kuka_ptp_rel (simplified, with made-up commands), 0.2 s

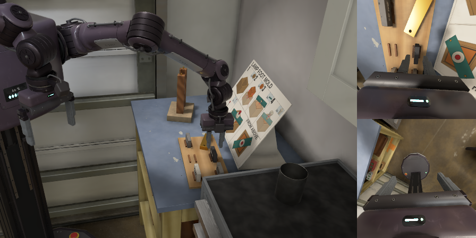R joints 156 22 -116 132 -48 46 -157, 304 -45 306, 0 0 -100, 0 -100 0, 110. L joints 107 2 130 81 52 23 -41, 499 466 71, 0 0 -100, 72 70 0, 34. Torso joints 770. Base. Camera 989 -444 774, -51 70 -51, 80 60 3

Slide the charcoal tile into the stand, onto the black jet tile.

R: PTP_REL {A1 -0.12, A2 -0.03, A3 -0.06, A4 0.08, A5 0.06, A6 -0.21, A7 0.04}
L: PTP_REL {A1 -3.96, A2 -0.53, A3 -1.83, A4 -2.20, A5 2.31, A6 -2.74, A7 2.53}
L: GRIP(18.9)
SET_torso({t1 1.1})
